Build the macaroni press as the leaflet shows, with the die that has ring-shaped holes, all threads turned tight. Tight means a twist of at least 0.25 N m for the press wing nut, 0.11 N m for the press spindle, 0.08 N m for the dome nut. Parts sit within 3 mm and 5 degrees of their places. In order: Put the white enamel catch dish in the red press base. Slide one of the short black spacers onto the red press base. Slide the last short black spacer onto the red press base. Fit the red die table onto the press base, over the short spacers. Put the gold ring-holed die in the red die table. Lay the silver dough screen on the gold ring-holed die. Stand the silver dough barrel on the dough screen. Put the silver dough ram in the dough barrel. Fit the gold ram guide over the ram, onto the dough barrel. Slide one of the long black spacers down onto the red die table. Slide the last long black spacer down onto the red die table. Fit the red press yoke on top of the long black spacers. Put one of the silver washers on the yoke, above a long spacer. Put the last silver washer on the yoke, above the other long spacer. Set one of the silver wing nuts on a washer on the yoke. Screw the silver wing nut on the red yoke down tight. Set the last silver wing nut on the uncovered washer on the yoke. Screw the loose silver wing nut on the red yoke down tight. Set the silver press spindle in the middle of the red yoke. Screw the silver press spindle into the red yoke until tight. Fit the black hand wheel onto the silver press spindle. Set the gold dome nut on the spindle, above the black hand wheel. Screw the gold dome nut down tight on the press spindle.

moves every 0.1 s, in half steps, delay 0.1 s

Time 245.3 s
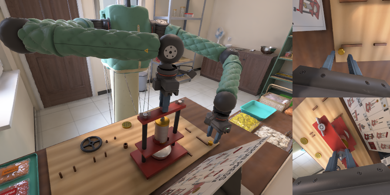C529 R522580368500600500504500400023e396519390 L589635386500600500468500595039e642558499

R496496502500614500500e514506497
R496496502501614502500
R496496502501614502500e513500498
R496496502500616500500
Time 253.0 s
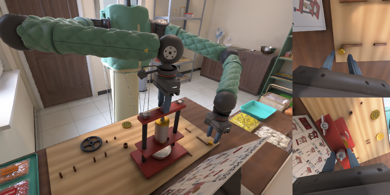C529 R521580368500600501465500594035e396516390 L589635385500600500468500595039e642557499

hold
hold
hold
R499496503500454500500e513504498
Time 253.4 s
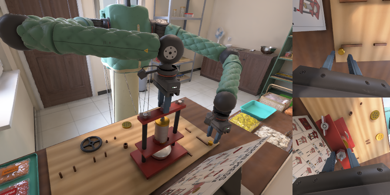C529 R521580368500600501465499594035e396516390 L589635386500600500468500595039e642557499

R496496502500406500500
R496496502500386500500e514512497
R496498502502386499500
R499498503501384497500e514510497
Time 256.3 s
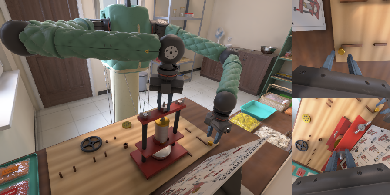C529 R522580368499600500599501483023e397521389 L589635386500600500468500595039e642557499

R495498504500588500500
R497498504500610500500e513504498
R497498504500616500500
R497498504500616500500
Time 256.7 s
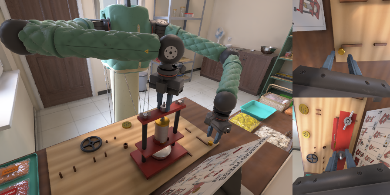C529 R521580368500600500570501428023e396520389 L589635386500600500468500595039e642558499

R496498502500612500500e514506497
R496498502500616500500
R496498502498616501500e513498498
R496498502501614502500
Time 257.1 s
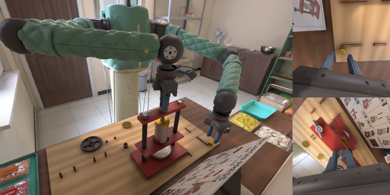C529 R521580368500600500493500400023e396519390 L589635386500600500468500595039e642557499

R498498501501614502500
R498498501499614503500e513504498
R498498501501616502500
R496498500501614502500e513500498
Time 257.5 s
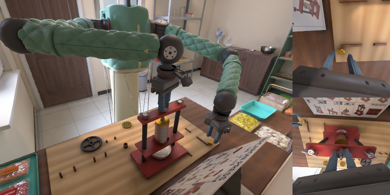C529 R522580368500600500421500438023e396519390 L589635386500600500468500595039e642558499

R496498500501614502500
R496498500501616502500e513500498
R496498500501614502500
R496498500501606502500
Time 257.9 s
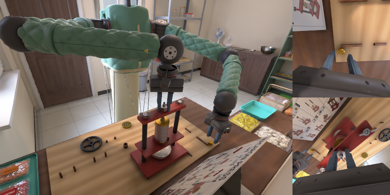C529 R522580368500600500401500517023e396517390 L589635386500600500468500595039e642557499

R496498500501592502500e513502498
R496498500501560502500
hold
hold
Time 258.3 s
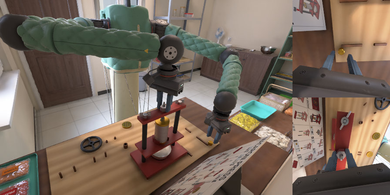C529 R522580368500600501423500564026e396517390 L589635386500600500468500595039e642558499

hold
R496498502500504500510
hold
hold
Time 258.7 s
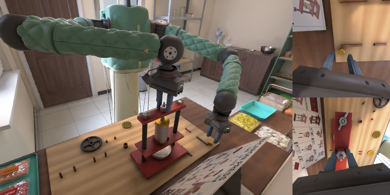C529 R521580368500600501424500565036e396517390 L589635386500600500468500595039e642557499

hold
hold
hold
R496474502
R496448502
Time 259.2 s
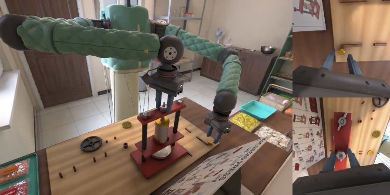C529 R521580368500600501424499565036e396516390 L589635386500600500468500595039e642558499

R499426503
R497422504500500500508
R493424504e510468502
R482438504500502500520
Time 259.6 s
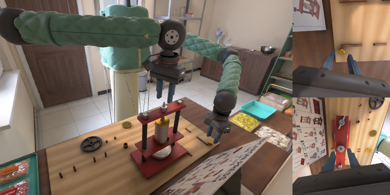C529 R521566368500600501424500565039e396509390 L589635386500600500468500595039e642557499

R453460508
R418482513500502500512
R397498517500502500500
R391504518500502500510e410512521
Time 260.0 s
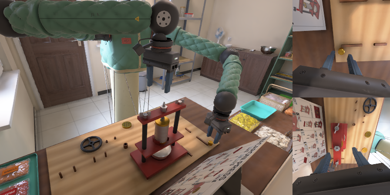C529 R510559370500600500425500566068e381508394 L589635385500600500468500595039e642557499

R400516518
R406528517501502502506
R417544516
R428554513500502500503
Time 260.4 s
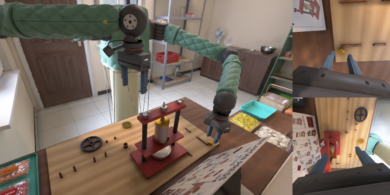C529 R489564373500600500426500567084e363511399 L589635386500600500468500595039e642557499

R438564510e455536517
R447568510500500500503e465530515
R452572510
R454568511500502500503
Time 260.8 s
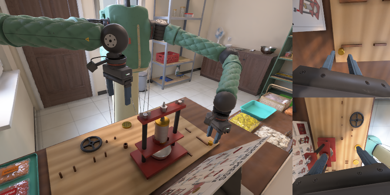C529 R476578375500600500426500568090e352518404 L589635385500600500468500595039e642558499

R452572510
R452572510500500500503
R452572510e471532514
R452574510500500500504e474526515
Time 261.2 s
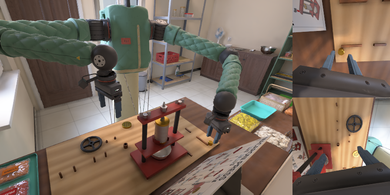C529 R466594377500600500427500568096e343525409 L589635385500600500468500595039e642558499

R452572510
R454570511500502500503
R453568509
R452572510500500500503
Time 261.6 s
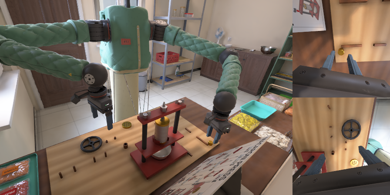C529 R456609378500600501427500569103e336530414 L589635385500600500468500595039e642558499

R452572510e483524515
R454570511498500501503
R454570511
R456568510
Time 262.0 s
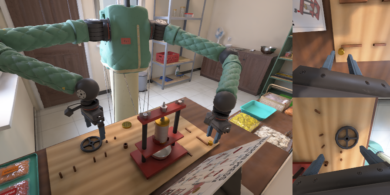C529 R446625380500600500427500568109e330535419 L589635385500600500468500595039e642558499

R465552506500502500500
R478532506
R489514505
R495504504
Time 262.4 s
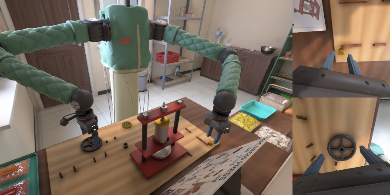C529 R439636381500600500428500569109e327538422 L589635385500600500468500595039e642558499

hold
hold
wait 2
R504496503
R505496502
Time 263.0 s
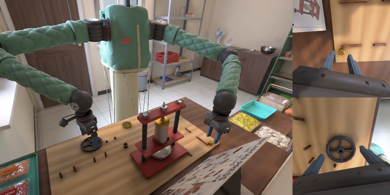C529 R439636381500600500428500569109e327538422 L589635385500600500468500595039e642558499

hold
hold
hold
R502512504
R503528505e518512487
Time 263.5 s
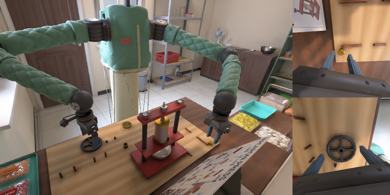C529 R439636381500600500428500569109e327539422 L589635385500600500468500595039e642558499

R502530504e520512486
R501524502e518512487
Re516508488
R502502504
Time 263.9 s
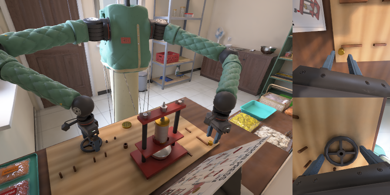C529 R439643381500600500428500569109e329540421 L589635385500600500468500595039e642558499

hold
hold
R499496503500500500460
R499496503500500500460
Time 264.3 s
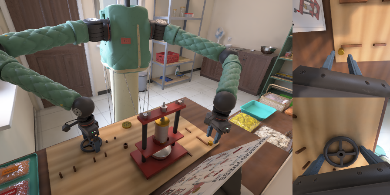C529 R440643381500600500428500569109e329540421 L589635385500600500468500595039e642558499

R501496502500500500460
R501496502500500500490
R501496502500500500490
R501496502498500501490
hold
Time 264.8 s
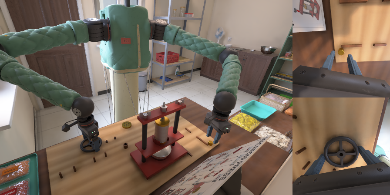C529 R439643381500600500428500569101e329540421 L589635385500600500468500595039e642558499

hold
hold
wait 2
R502472504
R505446502
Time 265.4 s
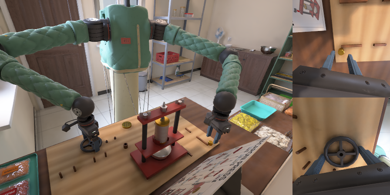C529 R440641381500600500428500569101e328539421 L589635385500600500468500595039e642558499

R523422498
R545410496
R559404493500502500500e542476464
R563404492e550472460
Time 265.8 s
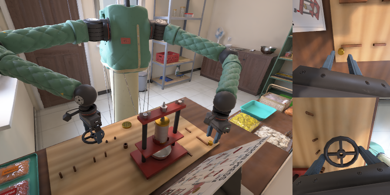C529 R447624380500600500428500569101e331535418 L589635385500600500468500595039e642558499

R563404492e550468460
R561406493
R561406493
R563402492
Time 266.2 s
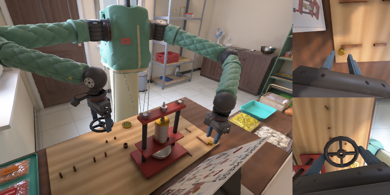C529 R460604378500600500428500570101e340528411 L589635385500600500468500595039e642558499

R564406494500502500500e561468461 Le490506489
R564406494e562466463
R563402492e563466465
R561408493e568466467
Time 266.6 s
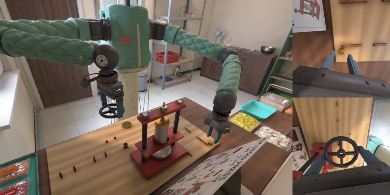C529 R473585375500600500429500571101e350520405 L589635385500600500468500595039e642557499

R567408492e575462466
R571414490500502500500
R583422488
R592444488
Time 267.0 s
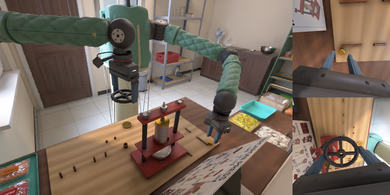C529 R489567373500600500430500571101e365512399 L589635385500600500468500595039e642558499

R602462486
R607478486e615492466
R607494486e619494471
R602502486
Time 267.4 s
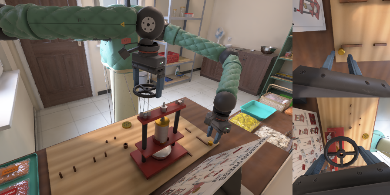C529 R511563369500600500430499571101e387509392 L589635385500600500468500595039e642558499

R569522491499502498500
R538536495
R508528498
hold
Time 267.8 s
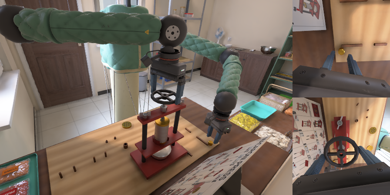C529 R522569367500600500430500572101e396512390 L589635385500600500468500595039e642558499

hold
hold
hold
hold
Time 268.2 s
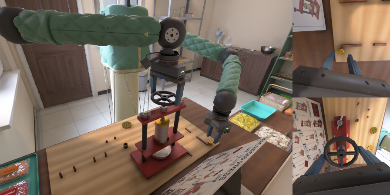C529 R522568368500600500430500572101e396512390 L589635386500600500468500595039e642558499

hold
R496498500
hold
hold
